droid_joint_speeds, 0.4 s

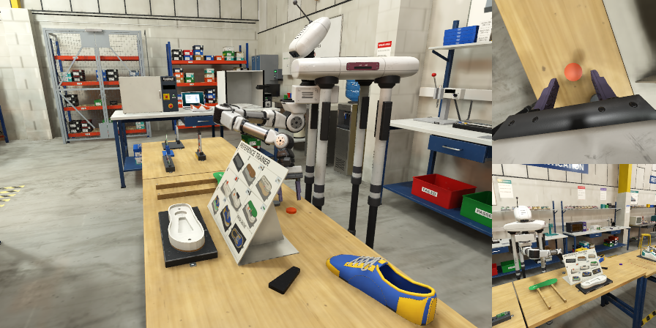R joints -16 99 -100 131 -109 60 51, 283 449 51, -9 42 -90, 98 22 0, 62. Torso joints 654. Base. Camera 382 1564 513, 6 -96 -28, -100 -6 -1

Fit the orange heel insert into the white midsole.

[-0.12, -0.11, -0.13, -0.11, -0.17, -0.02, 0.07, 0.44, 0.000, 0.000, 0.000, 0.000]
